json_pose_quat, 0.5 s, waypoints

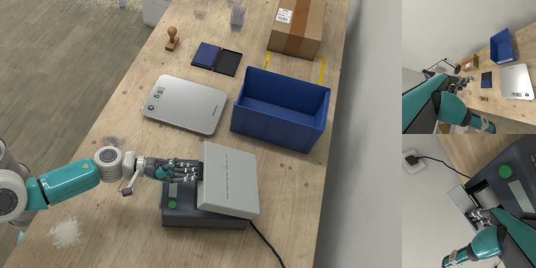R 427 -367 176, 71 -39 58, 51 -28 -81, 63, tips 10 -8 81, 14 69 82, 3 70 82, -8 70 80, -19 69 68. L 415 -33 440, 0 0 -100, -100 0 0, 63, tips 10 8 81, 14 -69 82, 3 -70 83, -8 -70 80, -19 -69 68. Camera 266 -670 810, 30 48 -83, 89 -45 6
{"right": {"position": [0.427, -0.367, 0.176], "rotation": [0.455, -0.232, 0.392, -0.765], "gripper": 0.063, "thumb": [0.010, -0.008, 0.081], "index": [0.014, 0.069, 0.082], "middle": [0.003, 0.070, 0.082], "ring": [-0.008, 0.070, 0.080], "little": [-0.019, 0.069, 0.068]}, "left": {"position": [0.415, -0.033, 0.440], "rotation": [0.000, -0.707, 0.707, 0.002], "gripper": 0.063, "thumb": [0.010, 0.008, 0.081], "index": [0.014, -0.069, 0.082], "middle": [0.003, -0.070, 0.083], "ring": [-0.008, -0.070, 0.080], "little": [-0.019, -0.069, 0.068]}}

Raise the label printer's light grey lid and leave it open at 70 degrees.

{"right": {"position": [0.503, -0.407, 0.248], "rotation": [0.412, -0.307, 0.508, -0.691], "index": [0.014, 0.070, 0.081], "middle": [0.003, 0.070, 0.083]}}
